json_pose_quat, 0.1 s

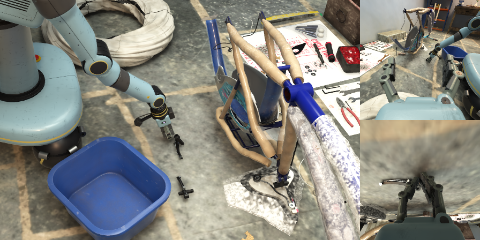R 530 -172 22, 28 -1 -96, 3 100 0, 5. L 470 355 403, 39 -92 -7, -92 -39 7, 104. Camera 96 -1492 1495, 24 67 -70, 96 -29 5
{"right": {"position": [0.530, -0.172, 0.022], "rotation": [0.142, 0.014, 0.990, -0.003], "gripper": 0.005}, "left": {"position": [0.470, 0.355, 0.403], "rotation": [0.396, 0.623, -0.382, 0.556], "gripper": 0.104}}

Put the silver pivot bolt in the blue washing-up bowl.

{"right": {"position": [0.526, -0.173, 0.033], "rotation": [0.144, 0.015, 0.990, -0.003], "gripper": 0.000}, "left": {"position": [0.470, 0.354, 0.403]}}
